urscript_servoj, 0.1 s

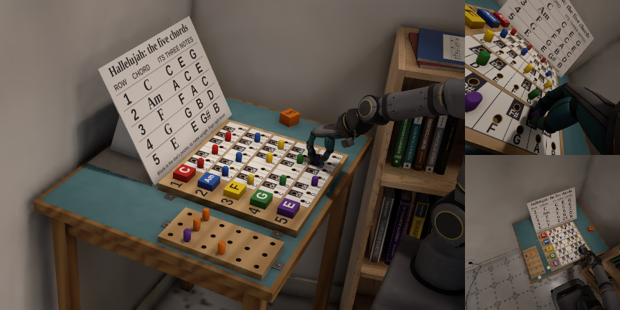R joints 19 -9 -7 131 21 18 -29, 425 -138 39, 8 -2 -100, 96 -26 8, 9, tips 12 28 104, 20 50 105, 5 51 105. Torso joints 349. Base. Camera 45 1283 918, 34 -78 -52, -90 -43 7
servoj([0.3298, -0.1656, -0.1189, 2.2943, 0.3690, 0.3134, -0.5029])
rq_move(225)
set_thumb([0.012, 0.028, 0.104])
set_index([0.020, 0.050, 0.105])
set_middle([0.005, 0.051, 0.105])
set_torso([0.349])
set_base([0.000, 0.000, 0.0000])

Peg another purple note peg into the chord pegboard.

servoj([0.3294, -0.1636, -0.1191, 2.2931, 0.3694, 0.3133, -0.5035])
rq_move(223)
set_thumb([0.013, 0.028, 0.104])
set_index([0.019, 0.052, 0.105])
set_middle([0.005, 0.053, 0.105])
